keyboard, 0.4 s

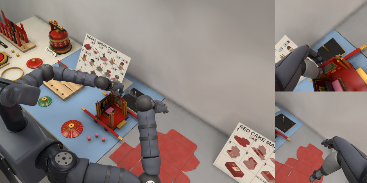R 128 981 759, 0 100 0, 64 0 77, 96, tips 15 -12 123, 21 106 124, 4 106 125, -13 107 122, -28 104 102. L -54 1181 1059, 3 100 4, -67 5 -74, 2, tips 14 -36 124, 24 -53 125, 6 -53 126, -10 -42 59, -21 -40 54. Camera 1353, 4 73 68, 100 -6 0

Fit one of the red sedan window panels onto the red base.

L> f5 x2 middle 0 -1 -1 little 0 1 1
